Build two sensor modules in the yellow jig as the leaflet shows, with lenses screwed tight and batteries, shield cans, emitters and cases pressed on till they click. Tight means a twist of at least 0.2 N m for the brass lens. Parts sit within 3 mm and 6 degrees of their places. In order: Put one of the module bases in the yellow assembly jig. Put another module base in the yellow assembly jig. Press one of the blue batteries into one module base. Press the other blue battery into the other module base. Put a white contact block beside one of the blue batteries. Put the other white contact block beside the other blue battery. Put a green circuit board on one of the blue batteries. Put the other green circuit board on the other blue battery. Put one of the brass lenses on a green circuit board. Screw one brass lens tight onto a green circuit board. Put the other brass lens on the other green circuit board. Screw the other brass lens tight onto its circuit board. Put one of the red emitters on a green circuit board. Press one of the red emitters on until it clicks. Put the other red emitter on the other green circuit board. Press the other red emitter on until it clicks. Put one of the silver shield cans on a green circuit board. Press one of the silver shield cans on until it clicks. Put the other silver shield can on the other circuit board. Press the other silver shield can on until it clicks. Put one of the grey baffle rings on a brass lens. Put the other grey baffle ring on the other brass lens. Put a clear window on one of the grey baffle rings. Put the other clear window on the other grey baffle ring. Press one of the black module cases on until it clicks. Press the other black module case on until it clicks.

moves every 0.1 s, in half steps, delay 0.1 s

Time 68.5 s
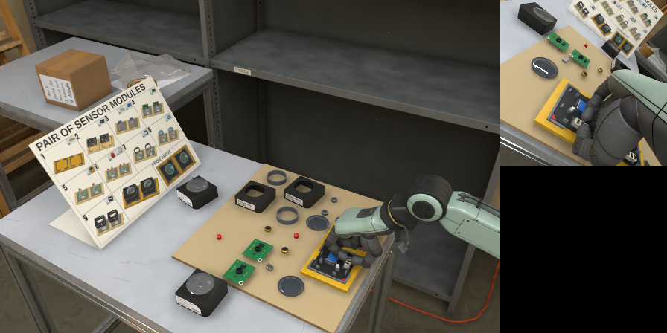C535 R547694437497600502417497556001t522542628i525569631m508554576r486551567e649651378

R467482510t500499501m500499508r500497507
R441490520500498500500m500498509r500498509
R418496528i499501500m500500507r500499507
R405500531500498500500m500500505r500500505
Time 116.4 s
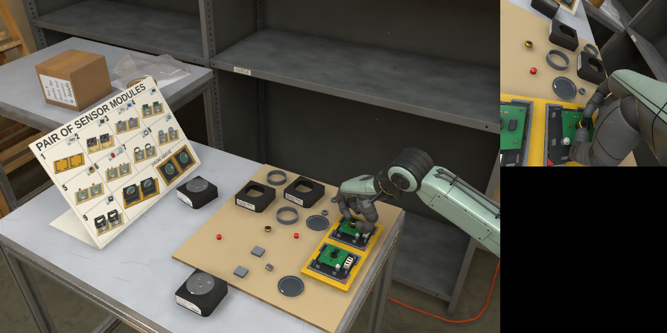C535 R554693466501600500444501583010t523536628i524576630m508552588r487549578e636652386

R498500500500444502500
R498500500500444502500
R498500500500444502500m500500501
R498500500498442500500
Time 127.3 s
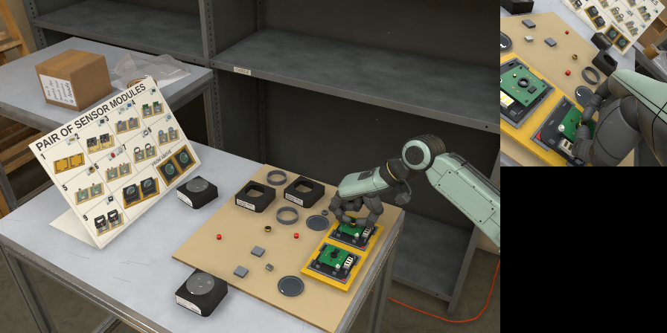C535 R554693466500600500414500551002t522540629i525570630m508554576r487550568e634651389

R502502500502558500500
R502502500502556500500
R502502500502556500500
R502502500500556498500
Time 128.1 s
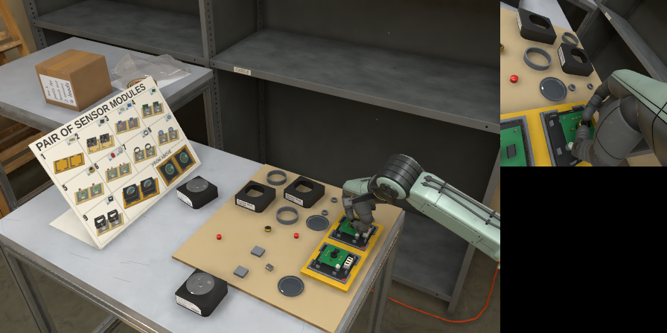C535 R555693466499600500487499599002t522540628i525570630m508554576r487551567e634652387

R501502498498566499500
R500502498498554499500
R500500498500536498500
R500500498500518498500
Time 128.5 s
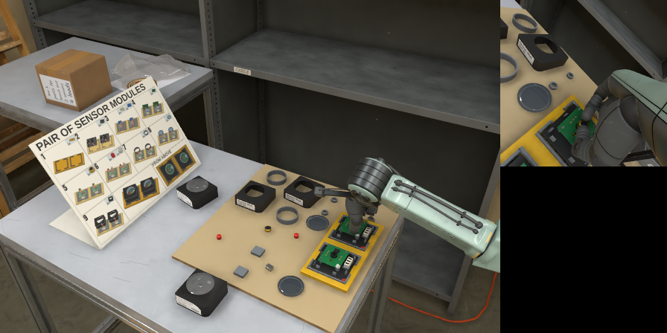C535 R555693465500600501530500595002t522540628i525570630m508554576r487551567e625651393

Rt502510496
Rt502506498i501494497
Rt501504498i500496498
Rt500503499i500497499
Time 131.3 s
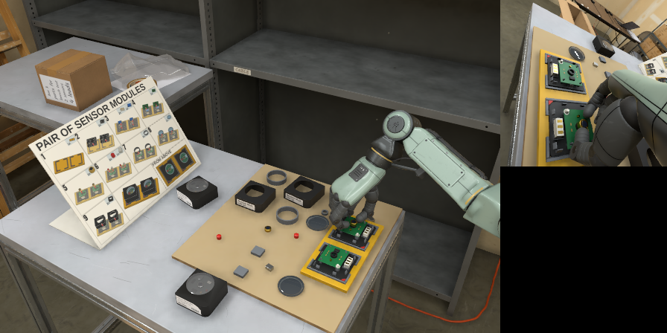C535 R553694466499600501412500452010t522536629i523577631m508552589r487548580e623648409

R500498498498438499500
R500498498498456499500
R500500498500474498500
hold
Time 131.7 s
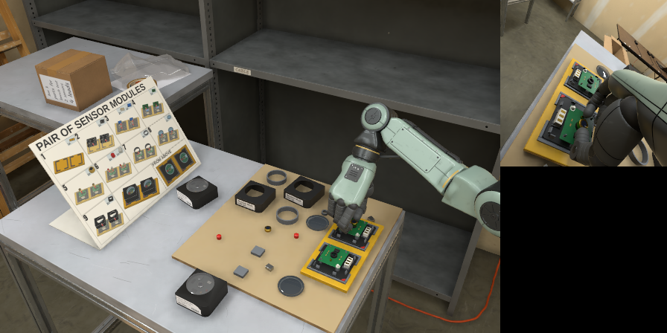C535 R553694465499600500439500421010t522536629i523577631m508552589r487548580e615643420

hold
R502500500500502498500i500499500
Rt500504500i500495500
Ri501495500
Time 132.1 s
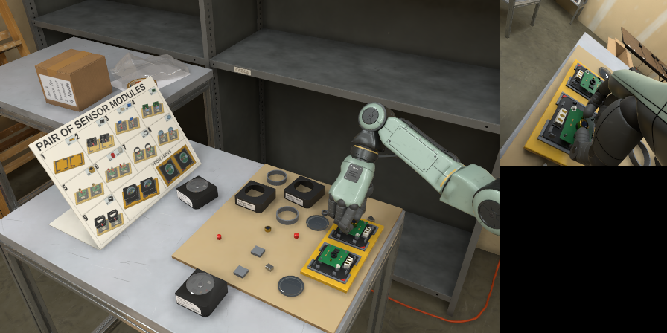C535 R553694465500600500440500420009t522536629i523576631m508552589r487548580e614643421

R500500502500502500500i501495500
Rt500502500i501495500
R500500500500502500500t500497500i500499500
Rt501507496i501491495m500500498r500500498
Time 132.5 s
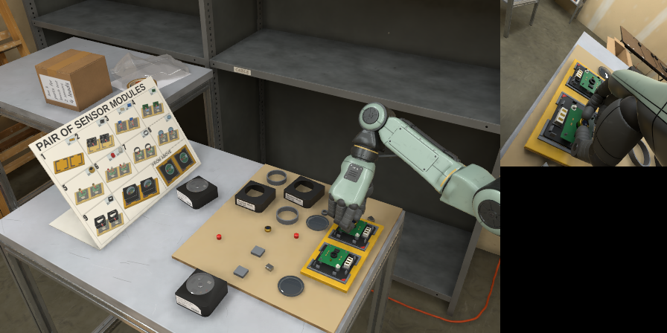C535 R553694465500600500440500420003t522539629i524571631m508552589r487548580e614643421

Rt503518490i504482488m500500496r500500496
R500502500500502500500t504526484i506477483
Ri505477484m500500496r500500496
R502502500500504500500t503526486i505476485m500500496r500500497
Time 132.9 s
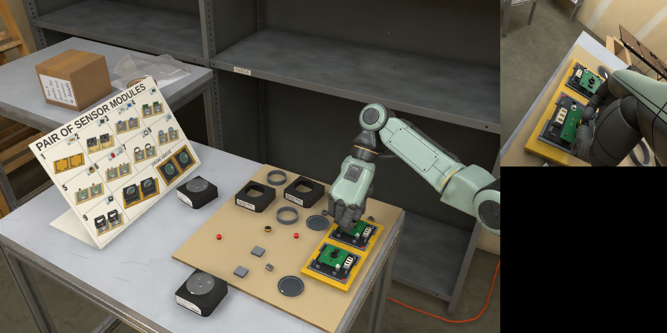C535 R553694465500600500439500421002t522540628i524570630m508553586r487548576e614643421

R502502500500512500500t503522488i505479487m500500496r500500497
R502504500500538500500t502517491i503482490m500500496r500501497
R500504500500564500500t502516492i503484491m500500496r500501497
R502502500500576500500t503518490i503482489r500501497
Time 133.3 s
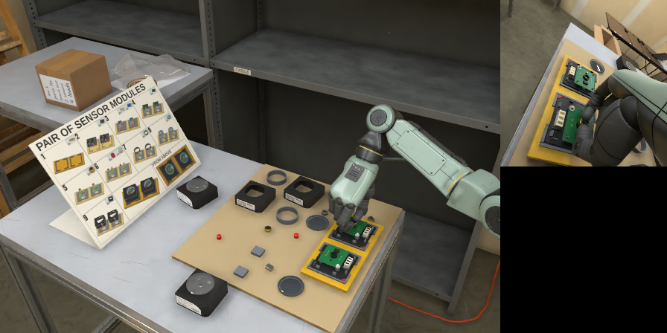C535 R553694466501600500424500435001t521541628i526569630m508553580r487549572e617644418

R502502500500578502500t504521488i502480487m500500497r500501497
R502504500500580502500t506523486i502478485m500501497r500501497
R502504501502580501500t507526484i504476483r500501498
R502504501502574501500i505476484m500501499r499502499
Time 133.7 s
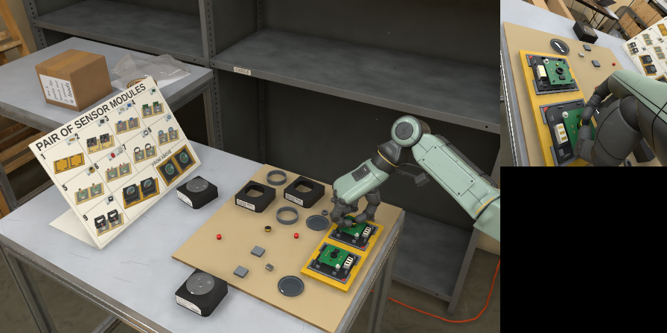C535 R553694466501600499400501497001t518541628i525568630m508554576r487550568e628650400

R503504503502570501500
R503504503502568500500t510526484
R503504503502564500500
R503506505502558501500
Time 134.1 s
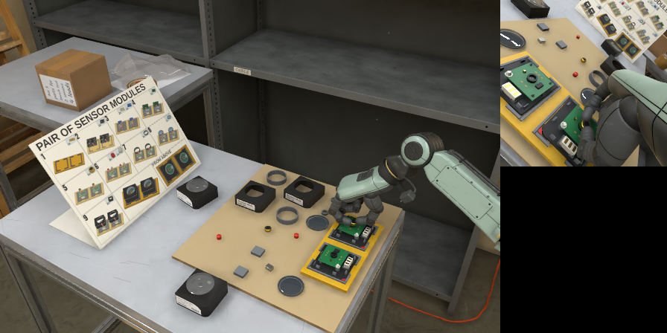C535 R554694465501600499409501541000t515542628i525568630m508554576r486552567e633651391

R503508505502550501500
R505508505502540500500
R505508505502524500500t515526484i505478485
hold
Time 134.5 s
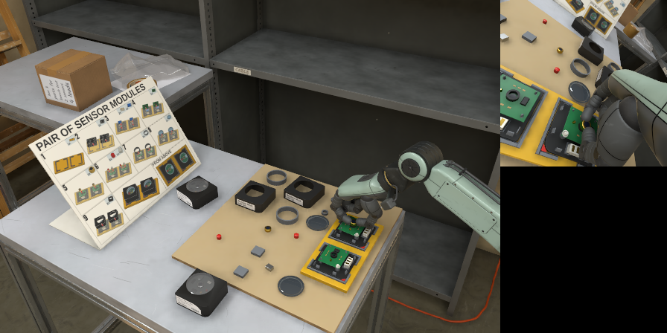C535 R554694465500600500427500569000t513542627i525566629m508554576r486552567e636652386

hold
hold
Rt509513494i502489494
R505506505500500500500t500499500i500499500
R505506505500494500500i499500500
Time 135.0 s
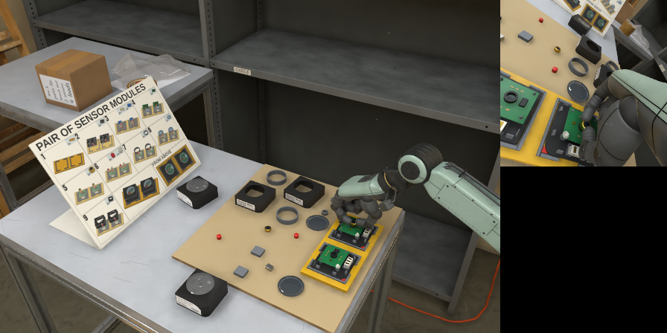C535 R554694465500600500427500569000t513542627i526566629m508554576r486552567e636652386

R505504503501488498500i499501500
R505504503501474498500t501499501i500502501
R503504503500460500500i500502501
R501504504500450500500t500494501i499506501m500500501r500500501
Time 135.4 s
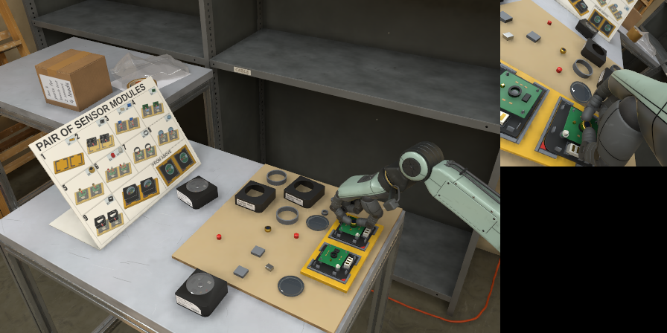C535 R554694465500600500420500560000t514541626i525567628m508554576r486552567e636652387

R501502504502442500500t503492503i498510502m500499506r500498505
R499502504502436500500t507493502i498512503m500498509r500499506
R499500502500432500500t507499501i498511503m500498509r500499506
R496500501500430500500t504503500i497511504m500500507r501499506
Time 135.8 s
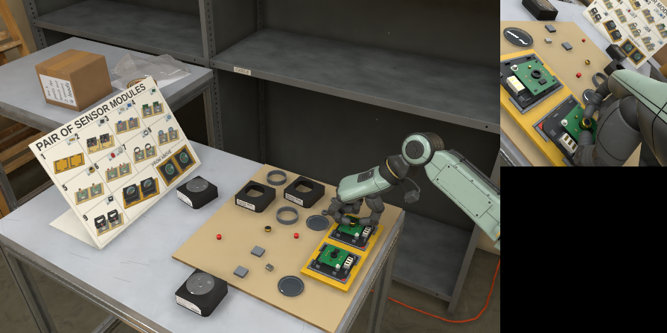C535 R554694466500600500401500515011t519533629i525573628m508552583r486551573e630651396

R494500501500428498500t502503500m500501505r501498505
R496498501500438498500i500501501r501498504
R498494499498454500500t501503499i501497499r500499502
R500496498498472500500t501509496i502490496m500500497r500500498
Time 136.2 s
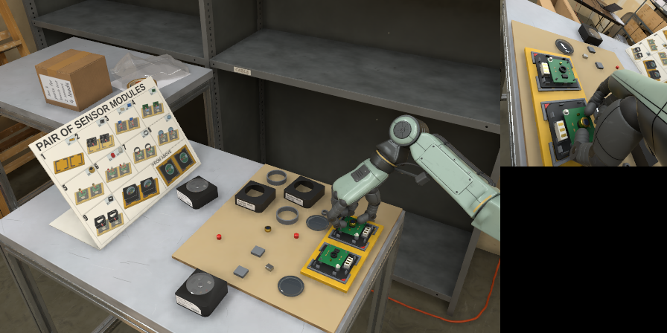C535 R553694466500600501404500471013t522535629i523582631m508553589r487549578e625649406

Rt501515493i502486493m500500496r500500496
R498498500t501514494i502487494
Rt500509497i501492497m500500496r500500497
Rt500505499i501496499m500500496r500500497
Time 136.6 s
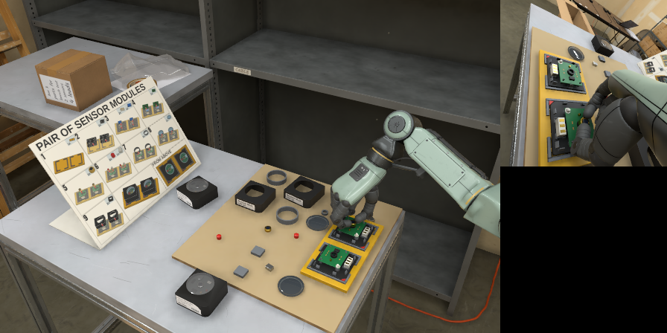C535 R553694466500600500408500460001t523543626i524573628m508553585r487548575e623648410

Rt499500500i500500501m500500496r500500497
R498502499t500501499i500499499m500500496r500501497
R496502499t501505497i501494497m500500496r500501497
R494502499t501508496i501493496r500501497
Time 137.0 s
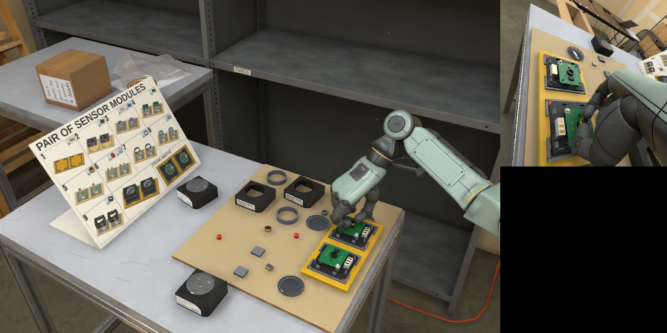C535 R553694466500600500408500460002t523542627i524573629m508553581r487549572e622648410

Rt501511495i502491496m500501497r500501497
R496502499502502500500t501515493i502489494
Rt502517491i503486493r499502499
R496502499500502500500t502520489i503484491r499502499
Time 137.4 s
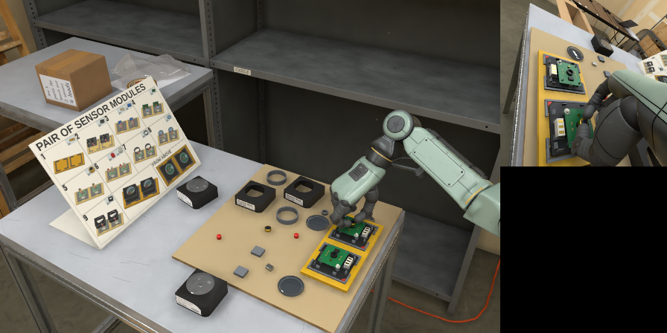C535 R553694466500600500408500461002t523542627i525572628m508554576r487550568e622648409

Rt503523487i504482489
Ri503482488
Rt503523486
R496504499500502500500
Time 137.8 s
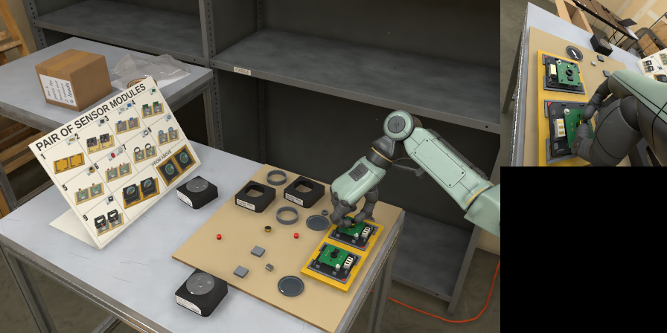C535 R553693466500600500408500461002t523542627i525572629m508554576r486552567e623648409

R498506499500504500500
R497506497500516500500
R500506498500548498500
R500506498500574498500
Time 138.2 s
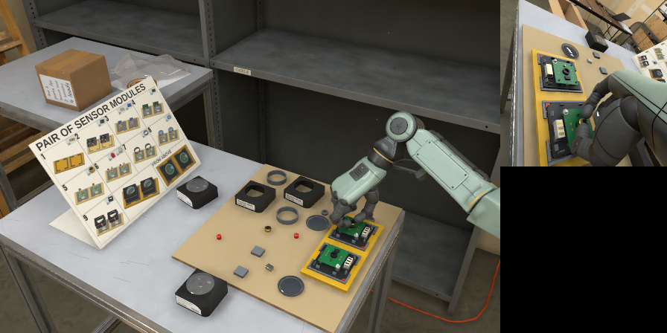C535 R553693466500600500404500472002t523542627i527572628m508554576r486552567e624648408

R498506500500578500500
R498506500500574502500
R499508502500568502500
R499508502500564500500
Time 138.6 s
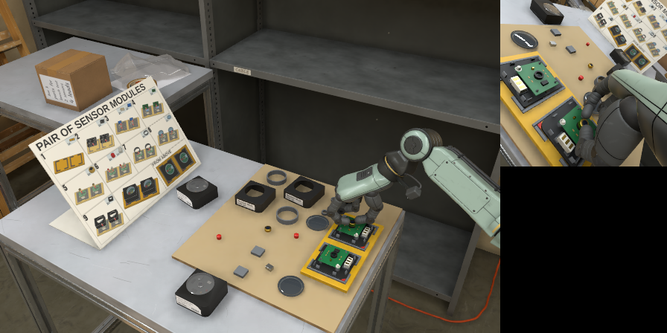C535 R553694466500600500406500533001t517543627i527572628m508554576r486552567e632651392

R499508502502562500500t510523486i501482489
R498510500502552500500
R498512500500540500500
R498512500500524500500
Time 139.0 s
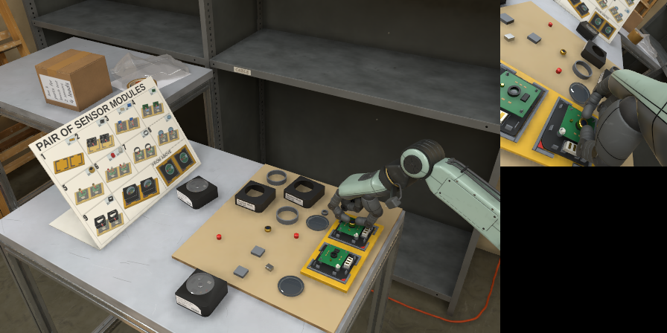C535 R554693466500600500423500564001t517543627i526571628m508554576r486552567e636652387

hold
hold
R496512499t509519489i501485492
R496512499500500498500t504508496i500494497
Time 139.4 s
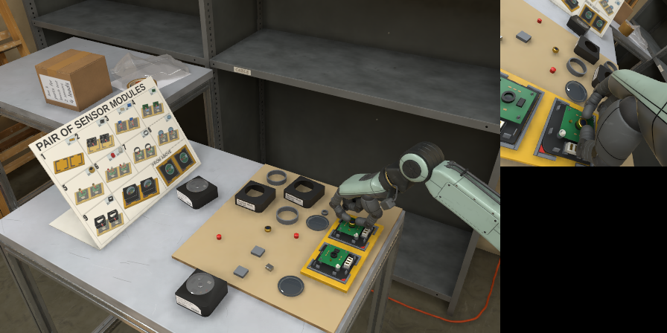C535 R554694466499600500428499569001t517543627i526571628m508554576r486552567e636652386

R496512499500494498500t500499500i501500500
R496512499500486498500i501501500
R496510499500474498500
R496504499500462500500t500499500i501502500
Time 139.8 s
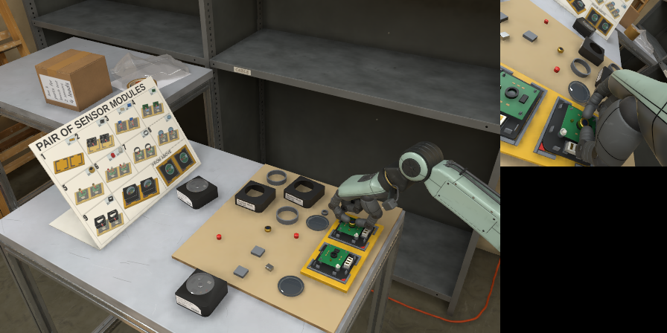C535 R554695466500600500422500563003t517541627i526572627m508554576r486552567e636652387

R498500500500450500500t500498500i500503500
R498498500500442500500i500502500
R496498501498438500500t501498500i500500501
R496498501498438500500t500499500
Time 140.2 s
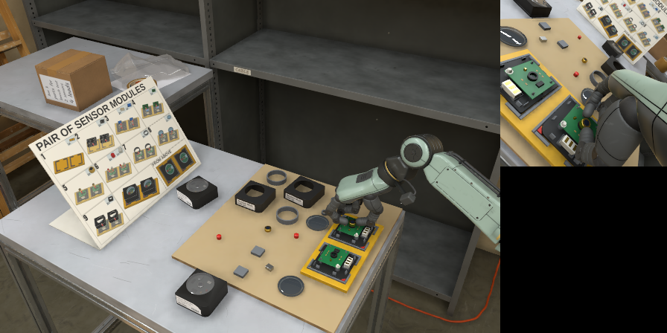C535 R553695466500600501404500528006t517539627i526574627m508554576r486552567e633651391

R498498500500438500500i500499500
R500498500500440500500t500501500
R500494500498450500500
R500494500498462500500t501500500m500499502r500499502
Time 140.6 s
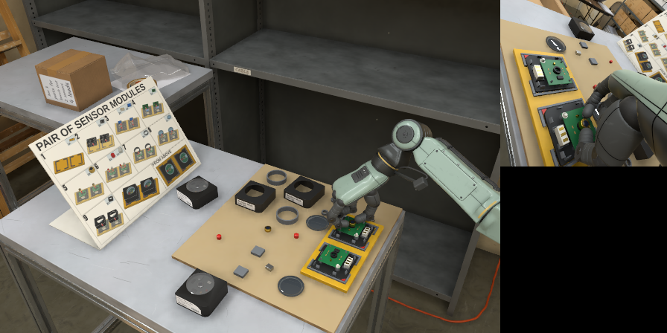C535 R553694466500600501402500478006t517539627i526573628m508554576r486552567e625649404

R500496500500478498500t502498501i500501501m500499503r500499503
R500498500t503498501i499502502m500499507r500498506
Rt503498501i498503502m500500507r500499506
Rt503499501m500500507r501499506
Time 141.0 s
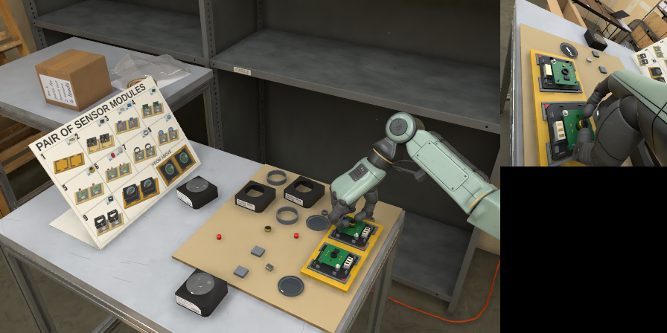C535 R553694466500600501405500469008t519537628i525575629m508552582r486550572e624649407

Rt503501501i499500501m499500507r501498507
Rt502504501i500496501
R500502500500502500500t501505500
Ri500495500
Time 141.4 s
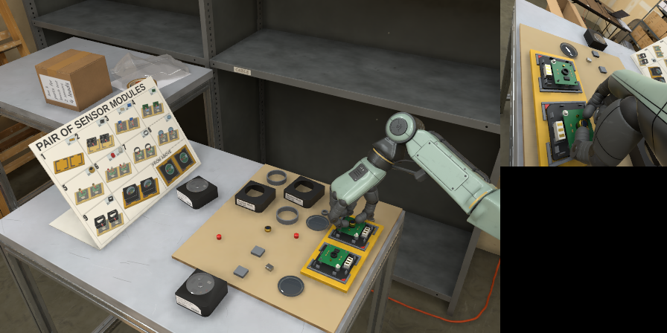C535 R553694466500600500405500469005t522539629i524574631m508552589r487548580e624649407

Rt500497500i501495500
R500500500500502500500i501495500
Rt501504498i501495497m500500499r500500499
Rt502517492i502488492m501500497r500500497
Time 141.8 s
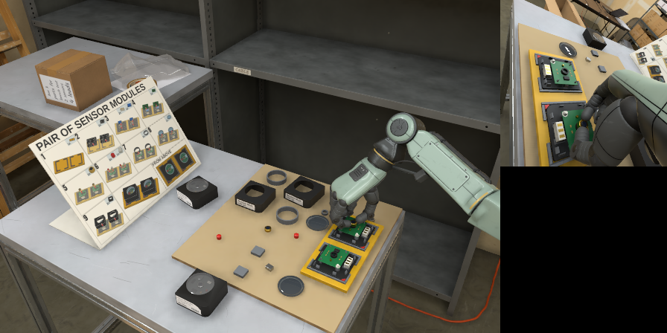C535 R553694466500600500404500471005t522537629i525569631m507552590r487548580e624649407

R500500500500502500500t503526486i504480486m501500496r500500496
Rt503527484i505477483m500500496r500500496
R500502500t504529484i506475483m500500496r500500496
R500504500500504500500t504529483m500500496r500500497
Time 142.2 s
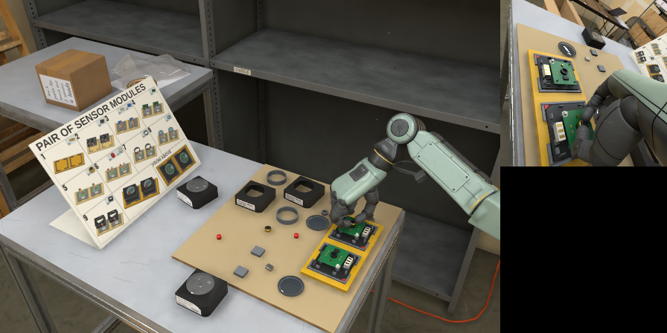C535 R553694466500600500404500472002t522540628i525569631m508553584r487548575e624649406

R500504500500512500500m500500496r500500497
R500504500500536500500i506474482m500500496r500501497
R500506502500562500500
R502506501500572500500m500500497r500501497
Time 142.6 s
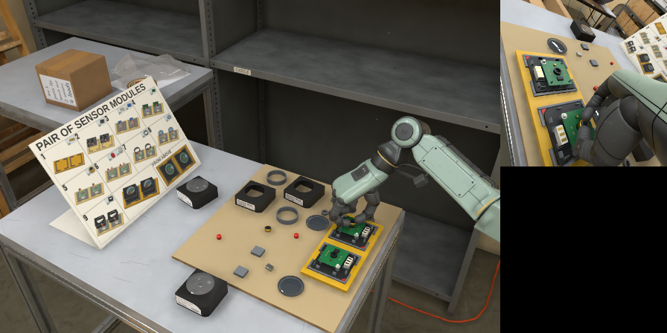C535 R553694466500600500400500491002t520540629i524569631m508553580r487549571e626650403

R502506501500572500500
R500506502500568500500t510528482m500501497r500501498
R500506502502564500500
R502508501502560500500r499502499
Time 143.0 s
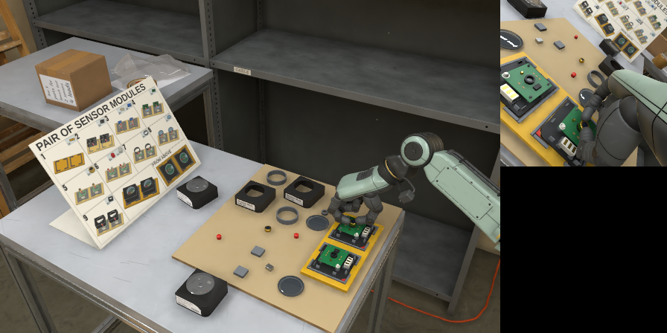C535 R553694466500600500412500547001t516541629i525569631m508553576r487550569e634651389

R501510498500550500500
R500510498500536500500
R500510498502520500500
hold
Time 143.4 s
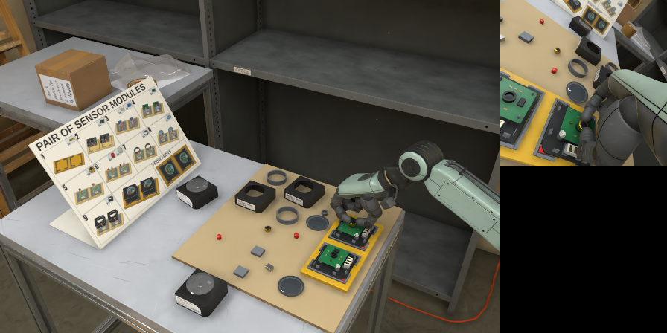C535 R554694466500600500427500569001t515541629i525568631m508554576r486552568e636652387

hold
R500512498498500499500t513526484i505478484r500500499
R500512498498498499500t506513494i502489494
R498512499500494500500t500499500i500499500r500500501
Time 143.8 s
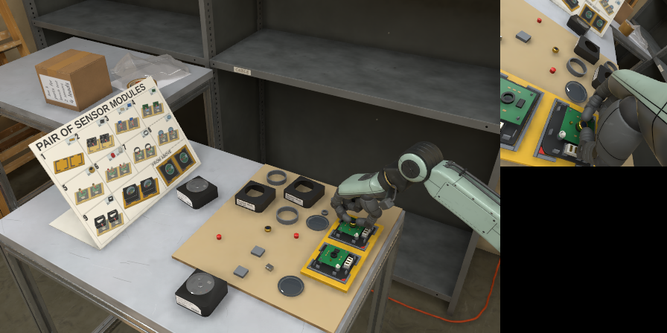C535 R554694466500600500427500569001t516541629i525568631m508554576r486552567e636652386

R498510499500488500500i500501500r500500501
R497510497500474498500
R498506499500460498500t500499500i500502500
R498502500500448500500t500498500i500502500
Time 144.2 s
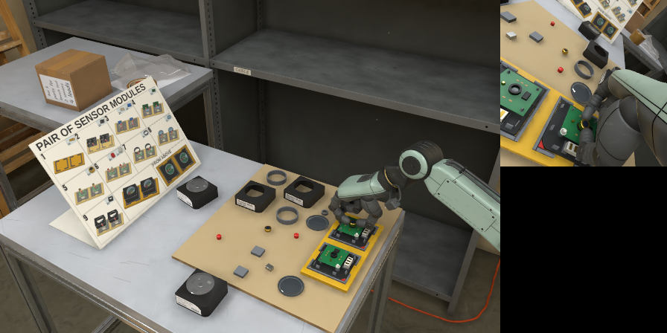C535 R553695466500600500418500557004t515539629i525570631m508554576r486552568e635652387

R500498500500442500500t501494500i499507500m500499502r500499501
R500498500498438500500t504494500i499507500m500499507r500498505
R498498500498432500500t505498500i499504500r500499506
R496498501500426500500t505502500m500500507r500499507
